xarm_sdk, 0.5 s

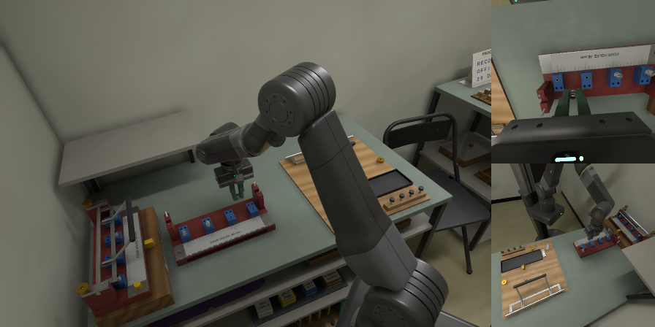R 575 -162 139, -1 0 -100, 59 80 -1, 13. Base. Camera 107 386 851, 47 -62 -63, -84 -54 -10
arm.set_servo_cartesian([575.0, -162.2, 139.2, -179.7, -0.2, 143.6])
arm.set_gripper_position(101)
base.move(0.0, 0.0, 0.0)

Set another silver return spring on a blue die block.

arm.set_servo_cartesian([591.7, -127.4, 98.1, -180.1, -0.3, 143.6])
arm.set_gripper_position(0)
base.move(0.0, 0.2, 0.0)
